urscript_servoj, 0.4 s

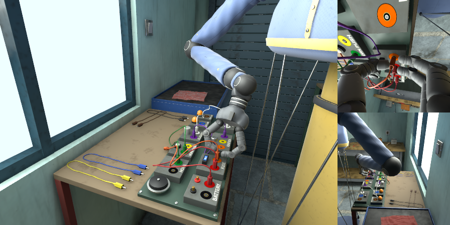R joints 38 43 -110 133 15 -70 -50, 357 -13 60, 39 31 -87, -78 61 -13, 18, tips 0 -21 158, 15 20 160, -15 19 160. Torso joints 928. Base. Camera 600 581 453, -10 -93 -36, -99 10 1
servoj([0.6630, 0.7564, -1.9262, 2.3228, 0.2623, -1.2249, -0.8808])
rq_move(225)
set_thumb([0.000, -0.021, 0.158])
set_index([0.015, 0.020, 0.160])
set_middle([-0.015, 0.019, 0.160])
set_torso([0.928])
set_base([0.000, 0.000, 0.0000])

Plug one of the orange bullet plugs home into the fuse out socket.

servoj([0.6606, 0.7377, -1.7364, 2.3235, -0.4649, -1.2220, -0.3079])
set_thumb([0.000, -0.021, 0.159])
set_middle([-0.015, 0.020, 0.160])
set_base([0.000, 0.000, 0.0001])
